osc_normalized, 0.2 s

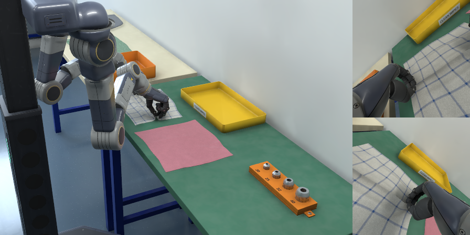R 387 37 14, 2 1 -100, 100 -2 2, 0, tips 16 43 121, 23 54 124, 6 54 123, -10 40 59, -21 40 53. L 389 266 14, 2 0 -100, -100 2 -2, 0, tips 17 -43 121, 23 -56 124, 6 -51 121, -10 -40 59, -21 -40 53. Base. Camera -265 -1406 858, 40 78 -48, 89 -45 2

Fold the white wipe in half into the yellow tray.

[-0.001, -0.001, -0.004, 0.000, 0.000, 0.000, 1.00, -0.004, -0.042, 0.017, 0.002, 0.016, 0.009, -0.001, 0.019, 0.011, 0.000, 0.000, 0.000, -0.002, 0.005, -0.007, 0.002, -0.004, -0.003, 0.000, 0.000, 0.000, 1.00, -0.005, 0.054, 0.028, 0.008, -0.023, 0.015, -0.003, -0.025, 0.017, 0.000, -0.005, -0.010, -0.002, -0.005, -0.007, 0.000, 0.000, 0.000]
